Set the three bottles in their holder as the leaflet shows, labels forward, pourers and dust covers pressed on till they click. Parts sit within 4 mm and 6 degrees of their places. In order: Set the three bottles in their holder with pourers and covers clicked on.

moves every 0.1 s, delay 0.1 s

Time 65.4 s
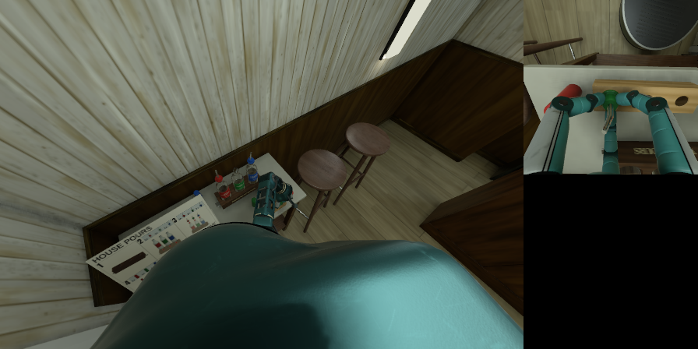C558 R523715341500600500400500491019t500481650i515509650m485509650e497639276

R500484500i482489489
R500483500
R500485500
R500488500
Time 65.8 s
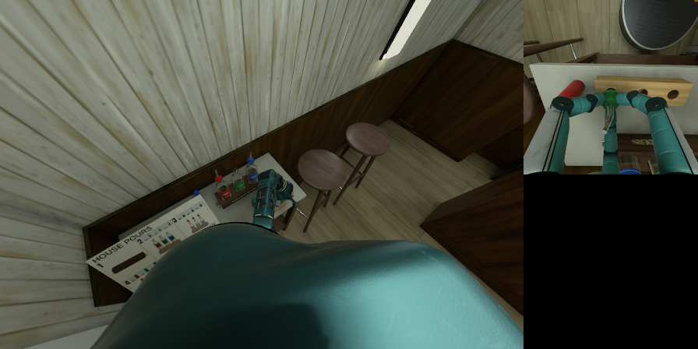C558 R523708341500600500400500491019t500482651i515509650m485509650e496640274

R500493500
hold
hold
R492490503501497499500
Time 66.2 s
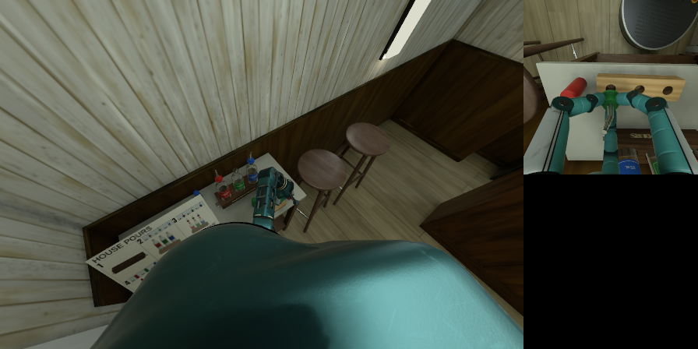C558 R523706341500600500400500491019t500482651i515509650m485509650e496640274

R483479507504493499500
R474468510509488498500
R466460512514485496500
R461455513517482496500
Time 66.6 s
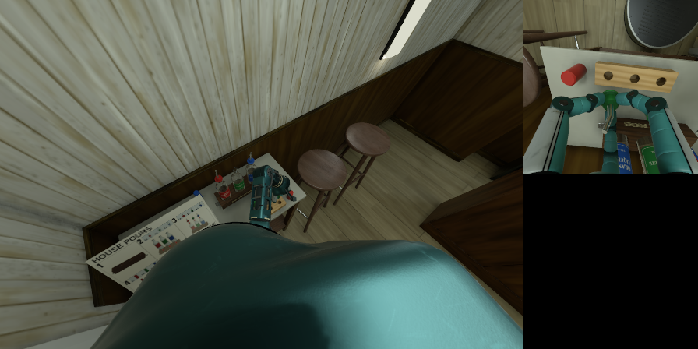C558 R514695344502599510403504478019t500482651i515509650m485509650e493642267

R460453513517481496500
R459453515510480497500
R457455516500480498500
R455456519490480498500
